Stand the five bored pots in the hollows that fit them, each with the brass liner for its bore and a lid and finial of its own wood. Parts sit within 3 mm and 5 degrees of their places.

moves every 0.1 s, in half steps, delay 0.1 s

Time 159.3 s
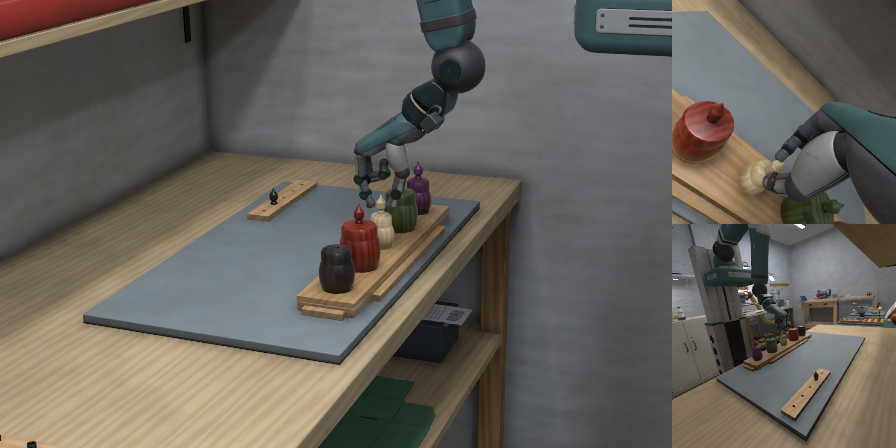C519 R514629648500600500409500542013t515528624i515566626m507545565e531489645

Ri500500499m499498507
R500496500
R500478500m500499504
R497460503t500498500i500502500m500500502
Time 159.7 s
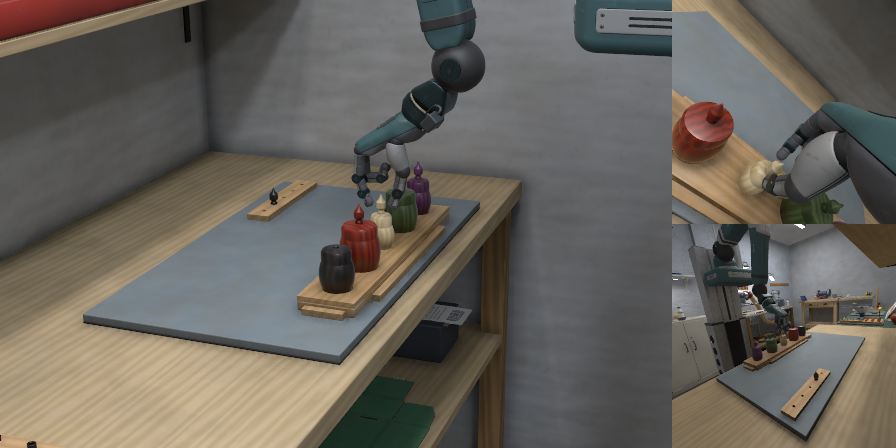C519 R514628648500600500409500542012t515528624i515566625m506543571e531488645

R485454524500504500500m500500502
R468464547500508500500
R453482568499512499500
R446498581500512500500
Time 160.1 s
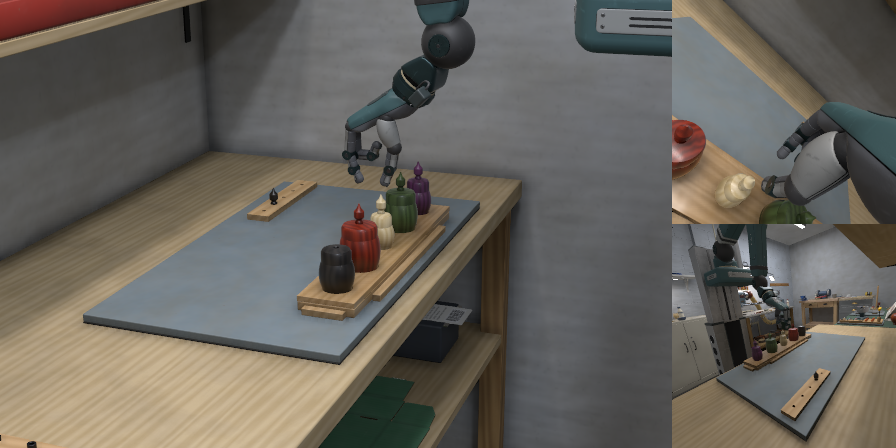C519 R510620654500600500411500546015t515526624i515568625m506543574e534480645

R442512588500512500500
R442520588500512500500
R440524590500510500500
R439526591501508501500
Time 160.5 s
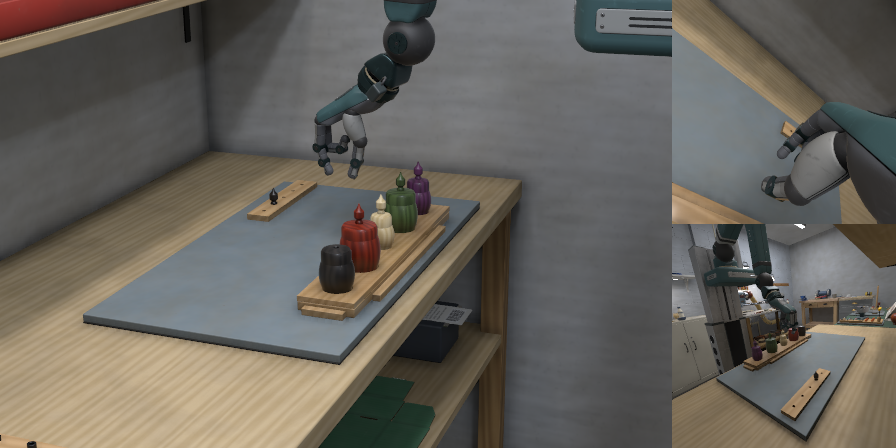C519 R496624674500600499416501554015t515526624i515568625m506543574e537484653

R442526591501508501500
R442526588500508500500
R440526590500508500500
R442530588501508501500
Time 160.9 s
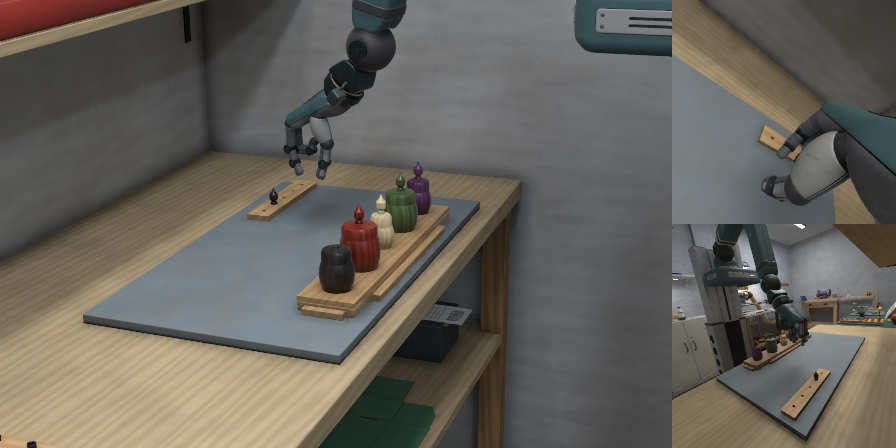C519 R485628690501600499419501558015t515526624i515568625m506543574e537492657

R443532587501506501500
R444532583501506501500
R457526567
R471520547
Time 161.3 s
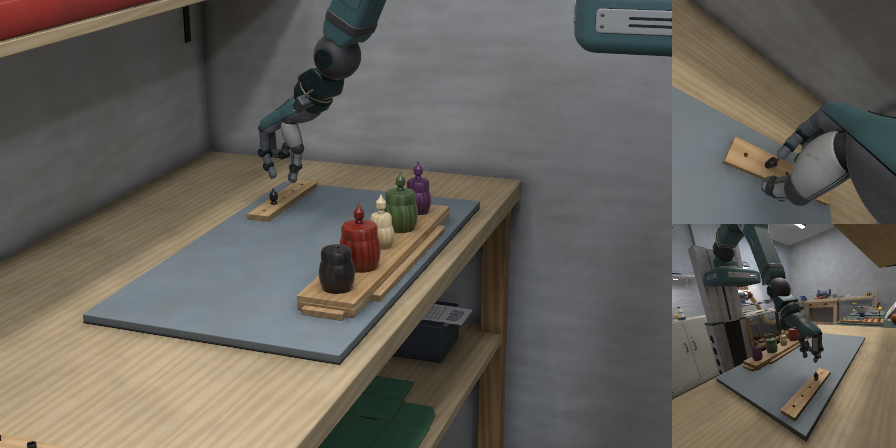C519 R473635709501600499421501562015t515526624i515568625m506543574e537510663

R483512526501502501500
R492506514
hold
hold
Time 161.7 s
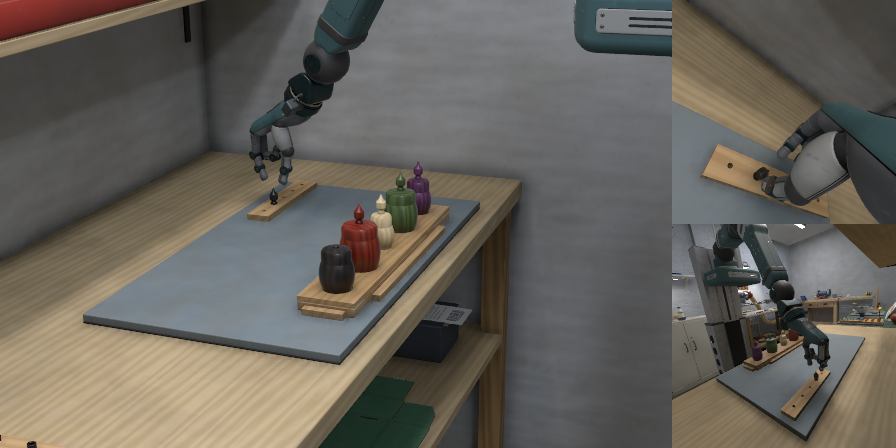C519 R470637712500600500422500563015t515526624i515568625m506543574e537515663

R500500500
hold
R500502500t500501500
R500518500t501505499i501496499
R500534500t500503500i500497500
R499538499t500503499
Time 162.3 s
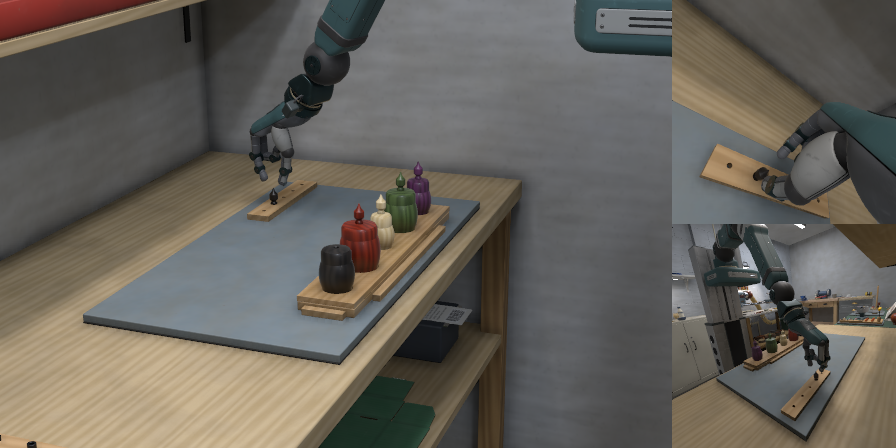C519 R470639712500600500422500563012t515528624i516566625m506543574e538518663

R499530499t500503500i499498500
R500518500i500496500
Ri500496500
Rt500503500i501496500
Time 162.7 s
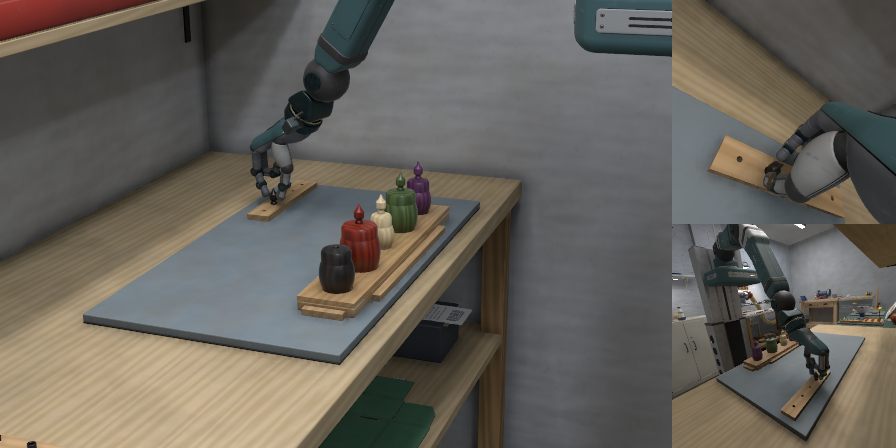C519 R470645712500600500422500563007t515531624i515563625m506543574e538523663

Ri501496500
R500500500t500503500i501496500
Rt500499500i500499500
Rt500503499i500496498m500500499
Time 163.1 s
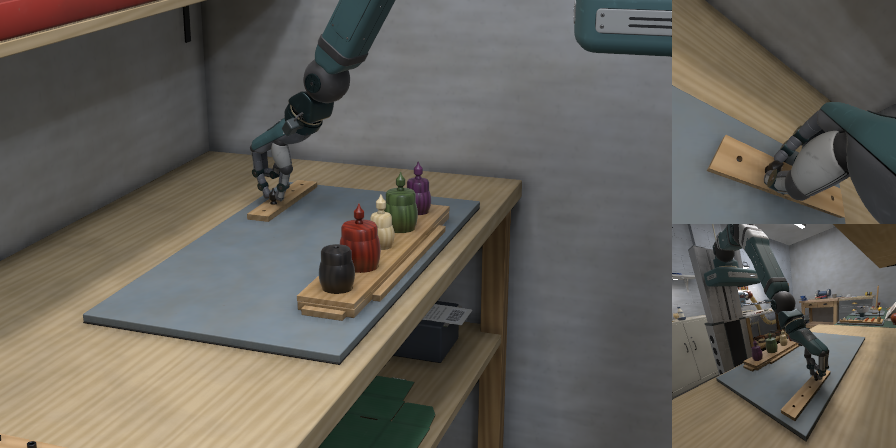C519 R470645712500600500422500563004t515533624i516560626m506543574e538523663

Rt500507498i500493497m500500497
R500498500i501494498
R500488500m500500497
R501478496t501507498m500500497
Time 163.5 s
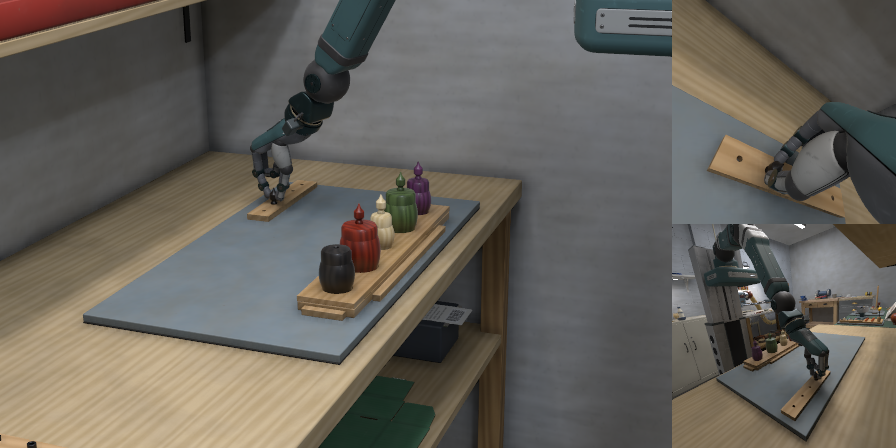C519 R470645712500600500422500563003t515533624i516559625m506543571e538523663

R508472469500496500500m500500497
R516470438500492500500m500500497
R523466411500490500500
R526464399500488500500m500500497
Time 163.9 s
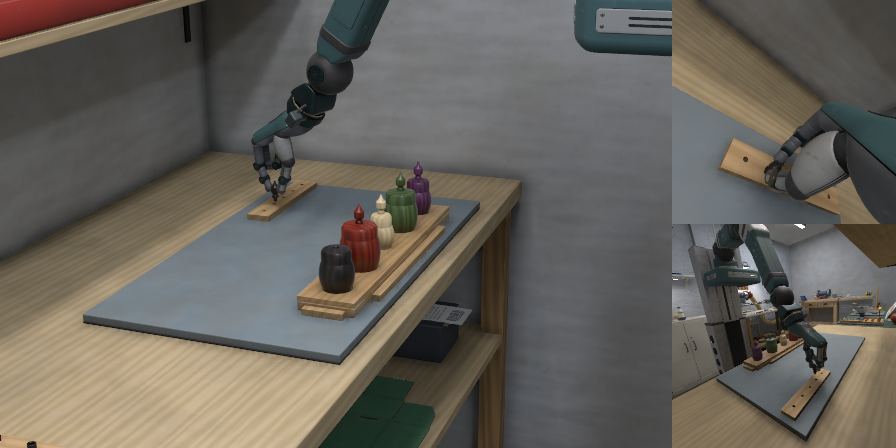C519 R472640706500600500420500560002t515534624i516559625m506543568e536514662

R525462391499486499500
R527464389499486499500m500500497
R528466388499484499500
R527468387499484499500
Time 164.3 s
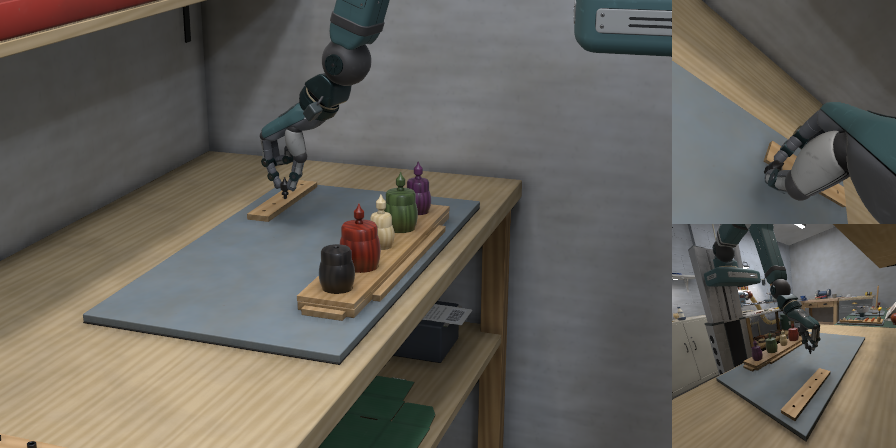C519 R477632686500600501415499553002t515534624i516559625m506544565e533498655

R527470387499482499500m500501499
R525472385500482500500
R525474385500480500500
R525476385499480499500
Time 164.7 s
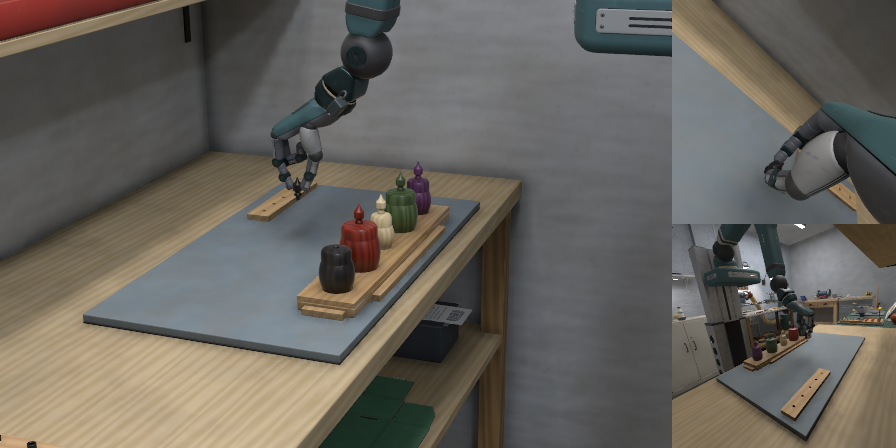C519 R484625660499600501409499541003t515534624i516559625m506544563e530486642

R527478384499478499500
R527480384499478499500
R527482384500476500500
R527484384500474500500
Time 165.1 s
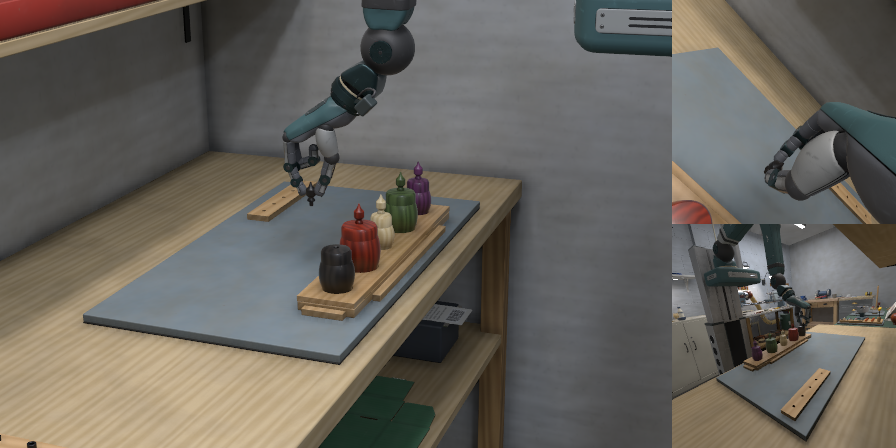C519 R490620638500600500403500526003t515534624i516559625m506544563e529480629

R528488382499472499500
R527490387499474499500
R523492408499478499500
R516494432499484501500
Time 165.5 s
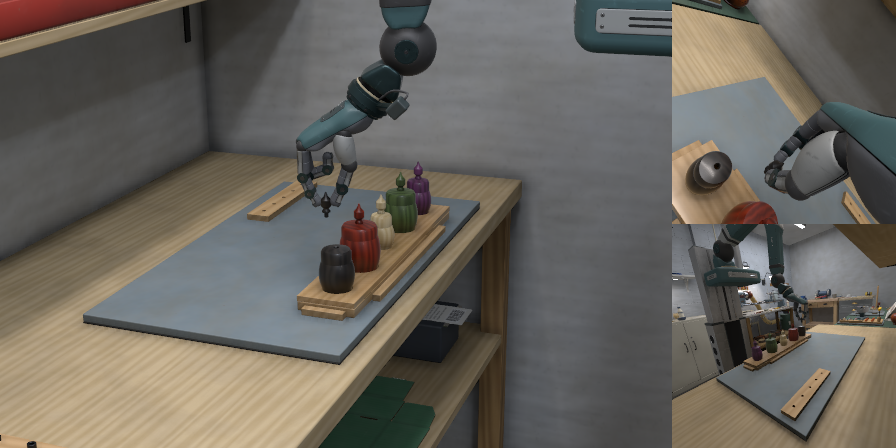C519 R495618618500600501400500510003t515534624i516559625m506544563e528477618

R509498459499490501500
R503500477
R501500490
hold
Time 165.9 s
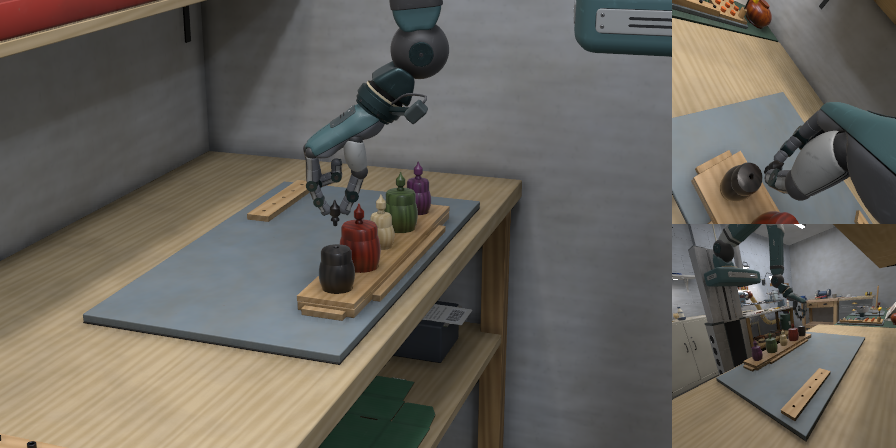C519 R497617608500600500400500502003t515534624i516559625m506544563e528477611

hold
hold
R500516500
R500532500
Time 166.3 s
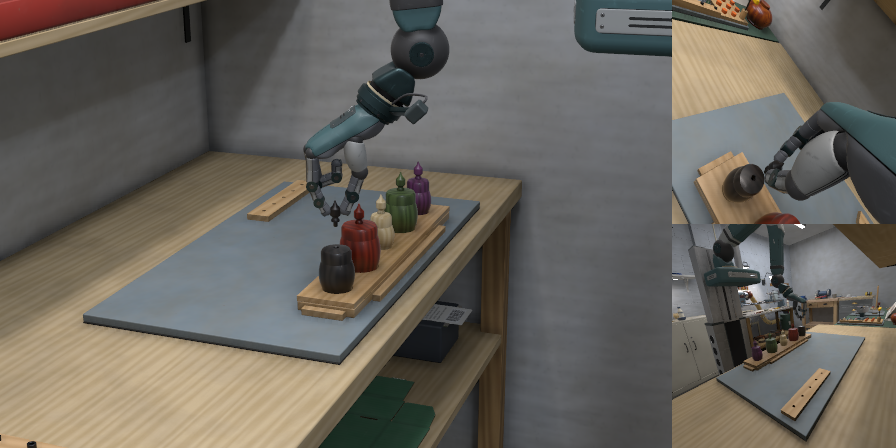C519 R497618608500600500400500502003t515534624i516559625m506544563e527478611

R500536500
R500528500
R500522500
R500518500
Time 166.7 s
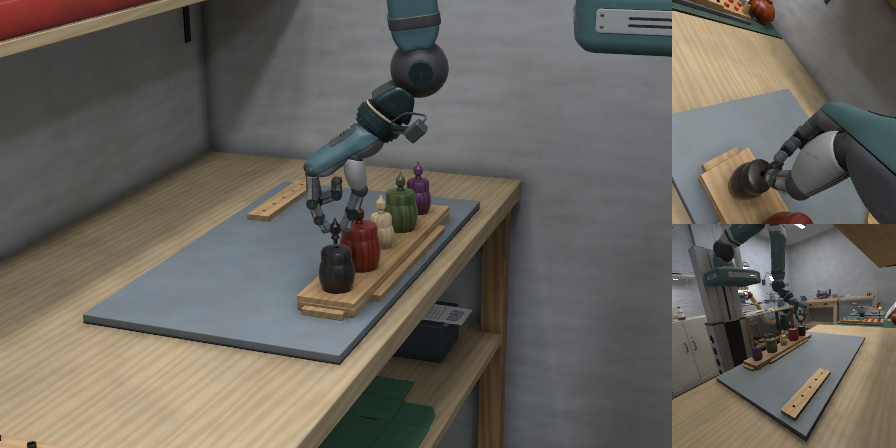C519 R497624608500600500400500502003t515534624i516559625m506544563e525483611

hold
hold
R500500500
hold
Rt501505499i500496499
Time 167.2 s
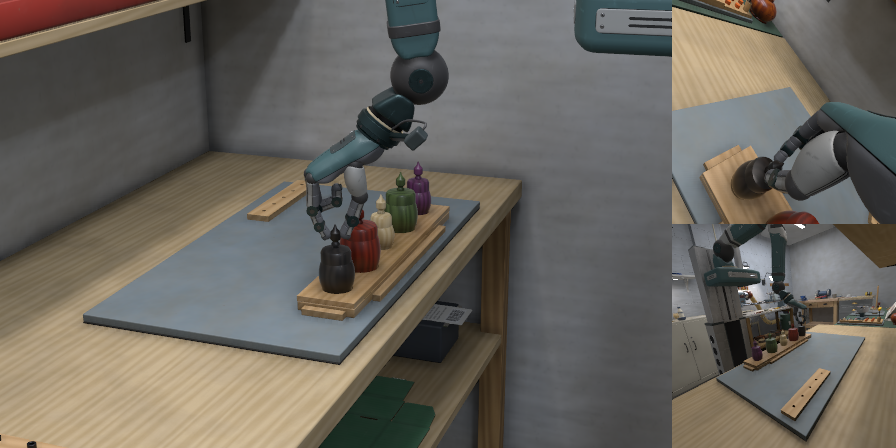C519 R497626608500600500400500502003t515534624i516559625m506544563e524485611

R500504500t500502500i500499500
R501506499t500499500i500501500
Rt500497500i500503500
R500502500t500496500i500503500
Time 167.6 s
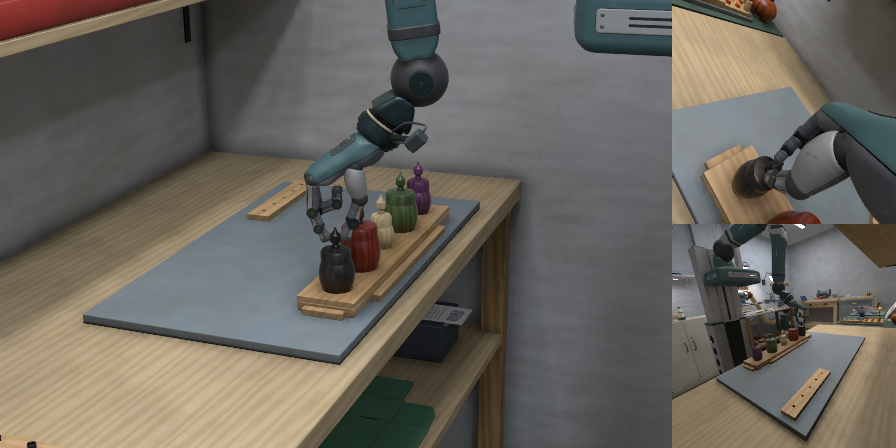C519 R497627607500600500400500501005t515533624i516561625m506544563e524486611

hold
Ri500502500m500500503
Rt500498500i499502500m500499504
Ri499502500m500499508
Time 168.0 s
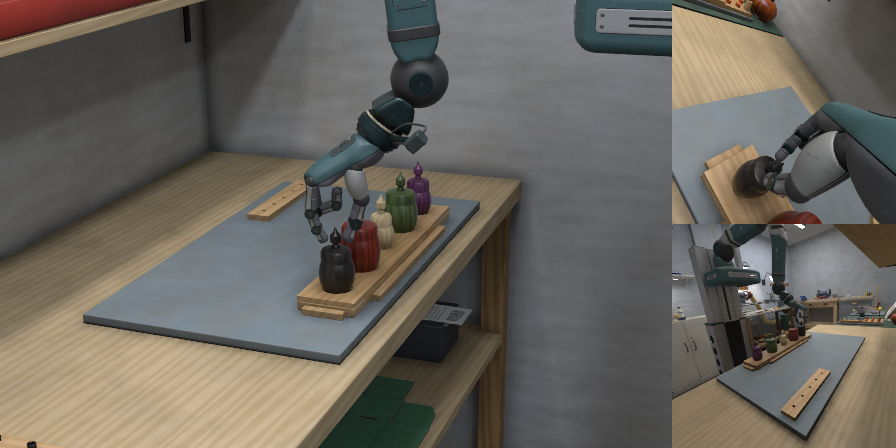C519 R497627608500600500400500501010t515529624i516564625m506544565e524486611

R500496500
R500478500
R504456501t500494500i500506500m500500502
R521432501t500486500i500514500m500500502
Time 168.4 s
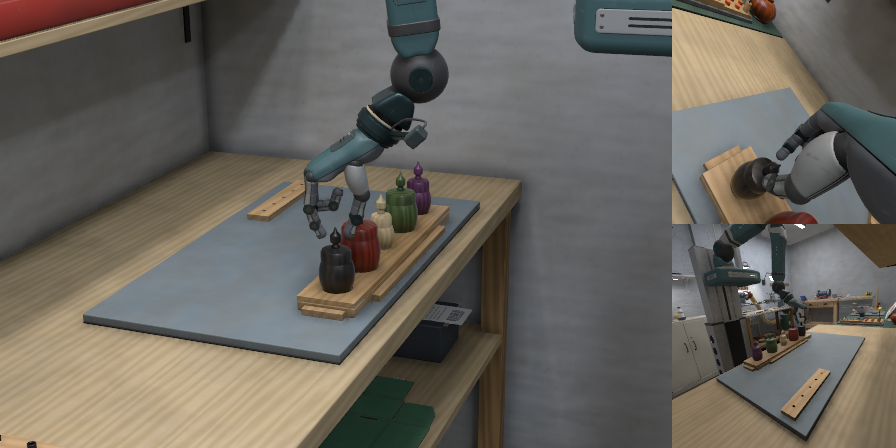C519 R497623608500600500400500502013t515527624i515567625m507543572e525482611

R541420501m500500502
R547426501m500500502
R540442499i500502500
R525464500
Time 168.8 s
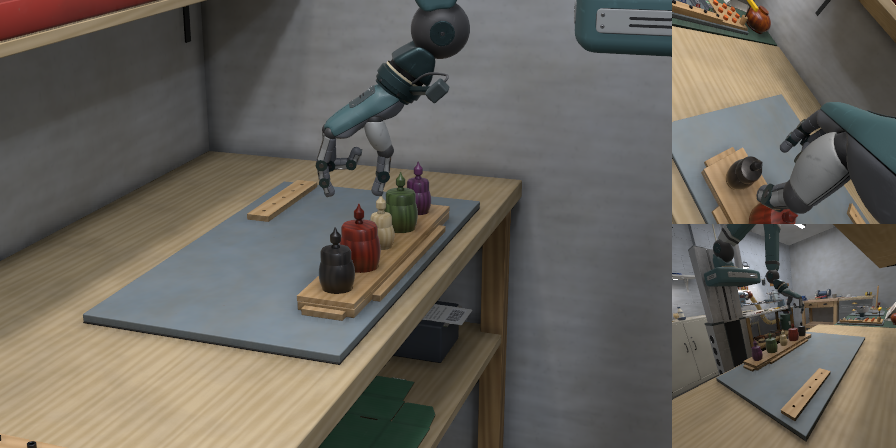C519 R506608608499600500400499502031t515515624i515579625m507543574e533468611

R513482501
R504494501
R501498501
hold
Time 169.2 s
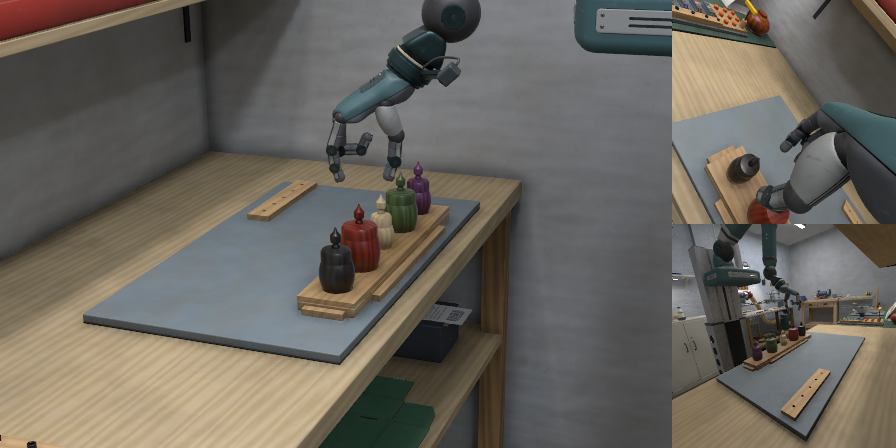C519 R507606608500600500400500502032t515514624i515579626m507543574e535465611

hold
hold
hold
hold
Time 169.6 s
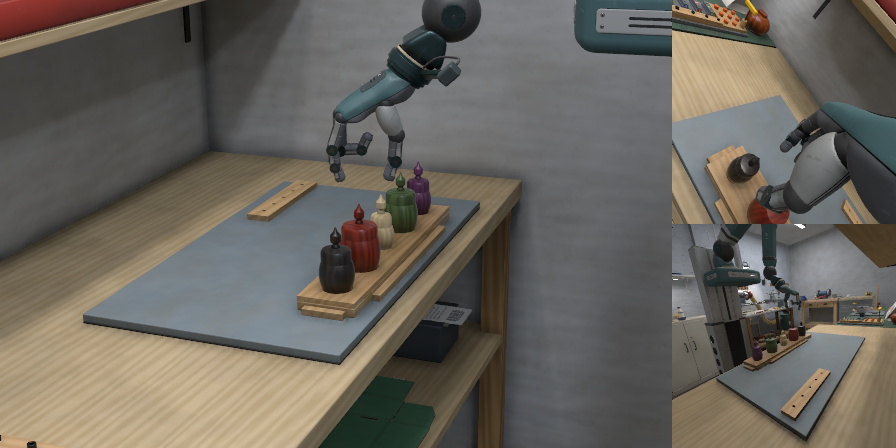C519 R507606608500600500400500502032t515514624i515579626m507543574e535465611

hold
hold
hold
hold
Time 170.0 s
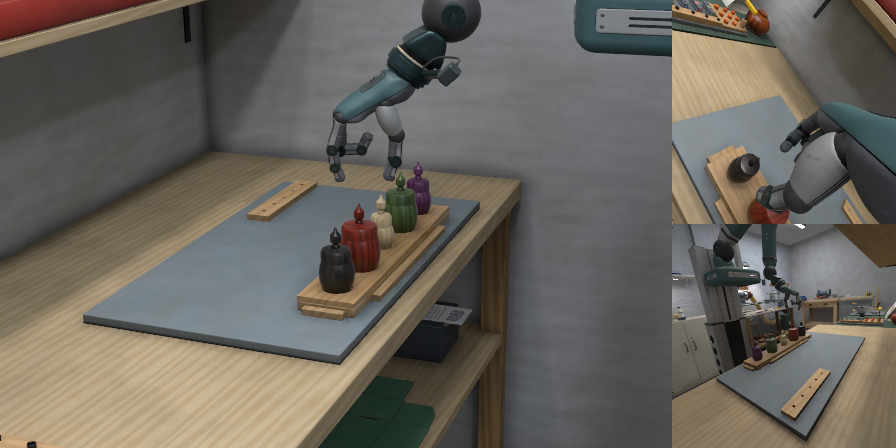C519 R507606608500600500400500502032t515514624i515579626m507543574e535465611

done
